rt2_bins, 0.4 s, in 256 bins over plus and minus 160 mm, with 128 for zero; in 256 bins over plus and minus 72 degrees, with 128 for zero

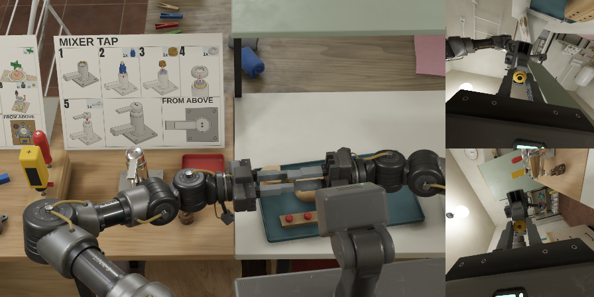R 471 12 200, 0 100 0, -6 0 -100, 26. L 471 26 200, 0 -100 0, 100 0 -5, 26. Base. Camera -462 226 1409, 65 -5 -76, -10 -99 -3

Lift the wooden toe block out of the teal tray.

0 128 128 128 128 128 128 255 128 128 128 128 128 128 152 128 128 128
